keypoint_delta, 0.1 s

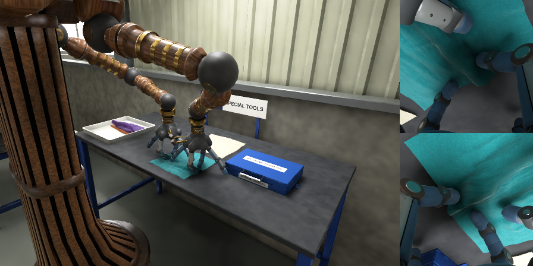R -7 565 1025, 0 100 0, 42 0 91, 30, tips 0 -27 174, 138 0 164, 0 22 172, -138 0 163. L -153 563 1157, 0 100 0, -53 0 -85, 45, tips 0 33 176, 143 0 160, 0 -31 175, -144 0 160. Base. Camera 579, 0 36 93, 100 -1 0

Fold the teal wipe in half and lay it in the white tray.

R500499499495501493503501509t500499505i508500493m500508507r492500494 L500501500523501538475501462t500479490i492500506m500529485r508500506 B500500500
